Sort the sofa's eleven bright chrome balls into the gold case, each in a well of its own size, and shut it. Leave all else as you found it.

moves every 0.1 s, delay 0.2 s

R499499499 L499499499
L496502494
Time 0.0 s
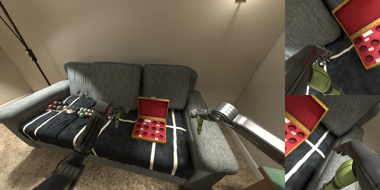C534 R580616348499600500509500600096t515488623i521606624m504606625r487607622l472604602e622583263 L461622363500600501492501400096t515512623i521394624m504394625r487393622l472396602e426618286 E505533

L490506485
L483512475
L478516468
L476518464
L475518463
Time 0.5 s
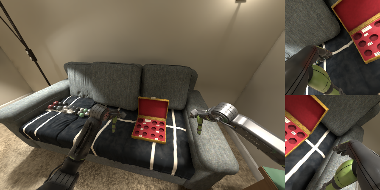C534 R580616348499600500509500600096t515488623i521606624m504606625r487607622l472604602e622584263 L454627353500600501491501400096t515512623i521394624m504394625r487393622l472396602e420623276 E505533

L475519462
L475518463
L475518462
L475518462
L475519463
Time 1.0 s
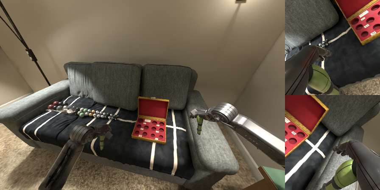C533 R580616348499600500509500600096t515488623i521606624m504606625r487607622l472604602e622584263 L441637333500600501491501400096t515512623i521394624m504394625r487393622l472396602e408627250 E505533

L475519463
R500499500 L476519463
L476519463
L475519463
L476519464
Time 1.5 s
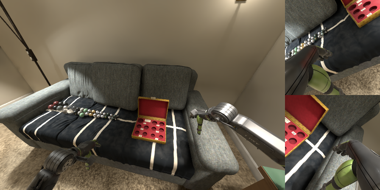C533 R580616348499600500509500600096t515488623i521606624m504606625r487607622l472604602e622584263 L428648313500600501492501400096t515512623i521394624m504394625r487393622l472396602e401621220 E505533

L479516469
L484512476
L490508485
L496504494
hold
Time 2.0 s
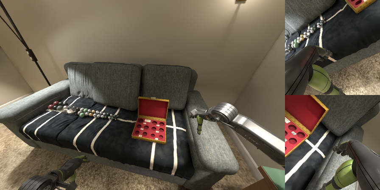C533 R580616348499600500509500600096t515488623i521606624m504606625r487607622l472604602e622584263 L418656298500600501492501400096t515512623i521394624m504394625r487393622l472396602e401611200 E505533

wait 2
Rm500498500 L500499500
Ri498500500m500481499r500489501l500498501
Ri496500500m500456485r500458494l502476507
Ri495500500m502445462r502437467l506446496
Rm502459456r503449447l507439468
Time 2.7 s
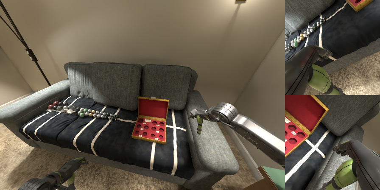C533 R580616348499600500509500600096t515488623i520606624m504594625r487599622l472602603e622584263 L418656298500600501492501400096t515512623i521394624m504394625r487393622l472396602e401611199 E505533

Ri498500500m502482469r502477457l505461455
Rl501489465
Rm500499494r500500496l500500486
Rm500500495r500500498l500502495
Rr500500498l500501497 B501501500
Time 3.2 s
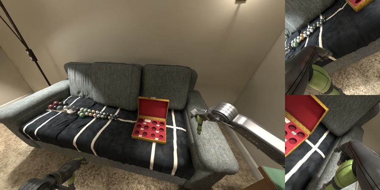C533 R580616348499600500509500600072t515488623i516605624m506543579r490540571l478538564e622584263 L418656298500600501492501400096t515512623i521394624m504394625r487393622l472396602e401611199 E505533

Rr500500498 B502505501
Rr500500498l501500498 B505510503
Rr500500498 B507516504
B510521505
Rr500501499 B512526506
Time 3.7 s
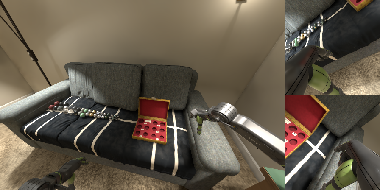C533 R579616348499600500509500600072t515488623i515605624m506544574r490540568l479539560e620584265 L417656298500600501492501400096t515512623i521394624m504394625r487393622l472396602e400611200 E505533

Rr500501499 B514529507
B516534508
B518539510
B519543511
B521547512
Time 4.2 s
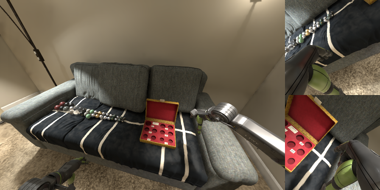C533 R579616348499600500509500600072t515488623i515605624m506544574r490540566l479539560e619584265 L417656298500600501492501400096t515512623i521394624m504394625r487393622l472396602e399611200 E505533

B523550512
B524553513
B526556513
B527559514
B528561515
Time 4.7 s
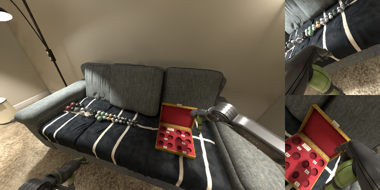C533 R579616348499600500509500600072t515488623i515605624m506544574r490540566l479539560e619584266 L418656298500600501492501400096t515512623i521394624m504394625r487393622l472396602e398611201 E505533

B528563516
B529565516
B530566516
B531566516
B531567516
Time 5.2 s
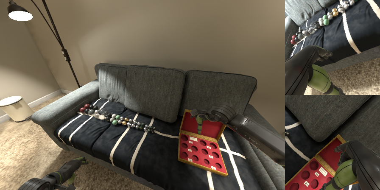C533 R580616348499600500509500600072t515488623i515605624m506544574r490540566l479539560e618584266 L418656298500600501492501400096t515512623i521394624m504394625r487393622l472396602e398611201 E505533

B530567516
B530566516
B530566517
B529565516
B528563515
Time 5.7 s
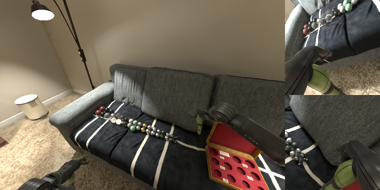C533 R580616348499600500509500600072t515488623i515605624m506544574r490540566l479539560e618584266 L418656298500600501492501400096t515512623i521394624m504394625r487393622l472396602e398611201 E505533

B528561515
B527558515
B526556514
B524552512
B522550512
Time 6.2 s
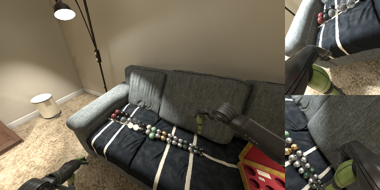C533 R580616348500600500509500600072t515488623i515605624m506544574r490540566l479539560e619584265 L418656298500600501492501400096t515512623i521394624m504394625r487393622l472396602e399611200 E505533

B521546511
B520542510
B518538509
B515533509
B513529507
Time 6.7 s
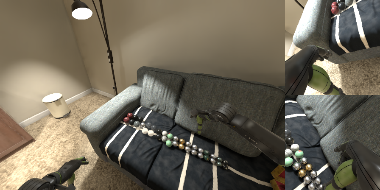C533 R580616348500600500509500600072t515488623i515605624m506544574r490540566l479539560e621584265 L418656298500600501492501400096t515512623i521394624m504394625r487393622l472396602e400611200 E505533

B511524506
B509519505
B506514504
B504509502
B502504501
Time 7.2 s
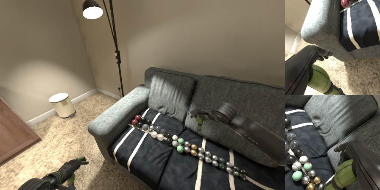C533 R580616348500600500509500600072t515488623i515605624m506544574r490540566l479539560e622584264 L418656298500600501492501400096t515512623i521394624m504394625r487393622l472396602e401611199 E505533

hold
hold
hold
hold
hold
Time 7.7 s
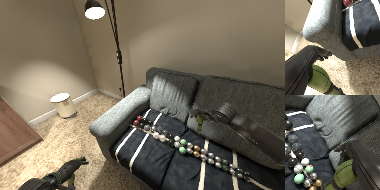C533 R580616348499600500509500600072t515488623i515605624m506544574r490540566l479539560e622584263 L418656298500600501492501400096t515512623i521394624m504394625r487393622l472396602e401611199 E505533

R500501500 L500501500
R500504500e500505500 L500504500e500505500
R500510501e500511500 L500510500e500511500
R500516501e500517501 L500516501e500517500
R500521501e500520500 L500522501e500520500
R500526500e500523499 L500526500e501522500
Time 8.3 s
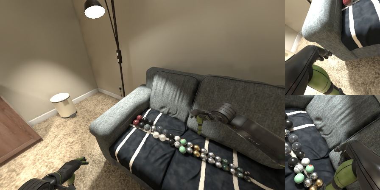C533 R580616348499600500509500600072t515488623i515605624m506544574r490540566l479539560e622585263 L418656298500600501492501400096t515512623i521394624m504394625r487393622l472396602e402612199 E505533

R500524500e500522499 L500523500e501522499
R500522500e500521500 L500521500e501521500
R500521501e500521500 L500521501e500521500
R500519501e500520501 L500519501e500520500
R500518501e500519500 L500518500e500520500
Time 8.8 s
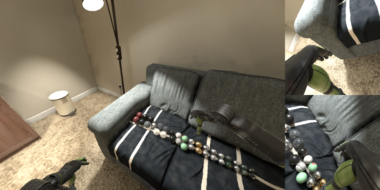C533 R580618348499600500509500600072t515488623i515605624m506544574r490540566l479539560e622585263 L418658298500600501492501400096t515512623i521394624m504394625r487393622l472396602e402612199 E505533

R500519500e500520500 L500519500e500520500
R500520500e500521500 L500520500e500520500
R500519500e500520500 L500519501e500520500
R499520501e500520500 L500520501e500520500
R500520501e500520500 L500520500e500520500
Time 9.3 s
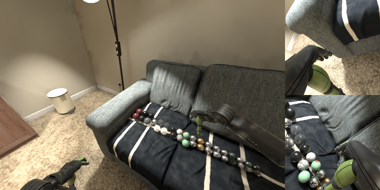C533 R580618348499600500509500600072t515488623i515605624m506544574r490540566l479539560e622585263 L418658298500600501492501400096t515512623i521394624m504394625r487393622l472396602e402612199 E505533

R500519501e500520500 L500519500e499520500
R500518500e500520500 L500518500e499520500
R500516500e500519501 L499515500e499520500
R500511501e500515501 L499510501e498515501
L500504501e499507501
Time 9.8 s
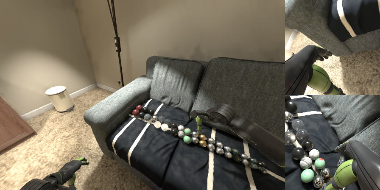C533 R580617348499600500509500600072t515488623i515605624m506544574r490540566l479539560e622585263 L418657298500600501492501400096t515512623i521394624m504394625r487393622l472396602e402612199 E505533

Le500501500
hold
R500501500 L500501500
hold
E498501
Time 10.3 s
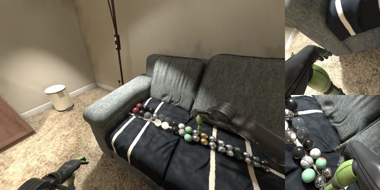C533 R580616348499600500509500600072t515488623i515605624m506544574r490540566l479539560e622584264 L418656298500600501492501400096t515512623i521394624m504394625r487393622l472396602e401611199 E505533

E481506
E451516
E419527
E396535
E393536
E410530
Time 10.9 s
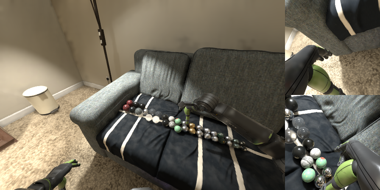C538 R552615363499600500487500599072t515488623i515605624m506544574r490540566l479539560e612582290 L405654279500600501514501401096t515512623i521394624m504394625r487393622l472396602e410609179 E492538

E443519
hold
hold
hold
hold
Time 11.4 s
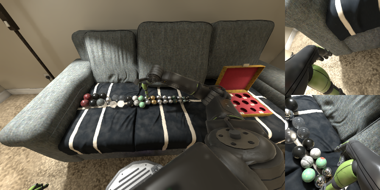C545 R499612374499600500451500587072t515488623i515605624m506544574r490540566l479539560e582580328 L393652242500600501549501413096t515512623i521394624m504394625r487393622l472396602e435607151 E470545

hold
hold
R486501501500504500500t500505501i500495501
R470503502500508500500t500512501i500489501
R457505503500511500500t500513501i500486501
R450504504500513500500t500513500i500487500
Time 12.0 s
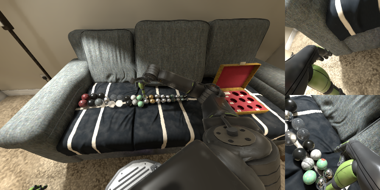C545 R492613375499600500456500590063t515493624i516599625m506544574r490540566l479539560e575582331 L393652241500600501550501413096t515512623i521394624m504394625r487393622l472396602e435607151 E470545

R446505504500514499500t500505501i500494501
R446505503501514499500t500518500i500482500m500500498r500500498l500500498
R449505502501513500500t500507500i500493500m501500500r500500499l500499500
R455504503500513500500t501517498i501484498m500500498r500500498l500500498e450486504
R459504503500513500500t500494500i500508500m500500501r500500501l500500501e454477504
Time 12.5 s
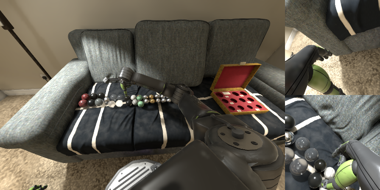C545 R465616376500600500480500598032t515513625i515578626m506544573r490540565l479539558e543585336 L393652241500600501550501413096t515512623i521394624m504394625r487393622l472396602e436607151 E470545

R461504503501513500500e455476500
R457506502501511500500t499490500e450475495
R454507503500509500500e446476488
R461506503500508500500e450480484
R472504502500507501500e461486484
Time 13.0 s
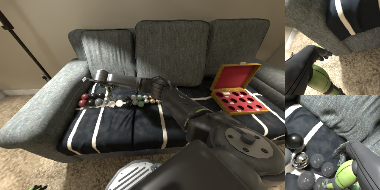C545 R441619378501600500502500600042t515508624i515586626m506544574r490540566l479539559e515572334 L393652241500600501550501413096t515512623i521394624m504394625r487393622l472396602e436607151 E470545

R485502502e478493490
hold
hold
hold
hold
